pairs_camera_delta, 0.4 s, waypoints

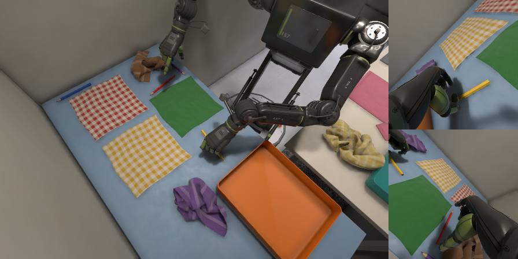R -88 -280 920, -5 46 88, -59 70 -40, 72, tips 15 -12 123, 15 106 124, 6 43 74, -10 40 66, -21 39 60. L 72 66 868, -5 46 89, 84 -46 29, 12, tips 17 -28 106, 17 -66 107, 6 -43 75, -10 -40 66, -22 -39 60. Base. Camera 830, 5 -46 -88

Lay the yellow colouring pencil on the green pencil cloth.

R: position x=+0 y=+0 z=+0 rotation rx=+0.0 ry=-0.1 rz=+0.1 grip=-1 thumb thumb_x=+0 thumb_y=+0 thumb_z=+0 index index_x=+0 index_y=+0 index_z=+0 middle middle_x=+0 middle_y=+0 middle_z=+0 ring ring_x=+0 ring_y=+0 ring_z=+0 little little_x=+0 little_y=+0 little_z=+0 | L: position x=+7 y=-7 z=+24 rotation rx=+0.2 ry=+0.2 rz=+0.0 grip=+1 thumb thumb_x=+0 thumb_y=+0 thumb_z=+0 index index_x=+0 index_y=+0 index_z=+0 middle middle_x=+0 middle_y=+0 middle_z=+0 ring ring_x=+0 ring_y=+0 ring_z=+0 little little_x=+0 little_y=+0 little_z=+0
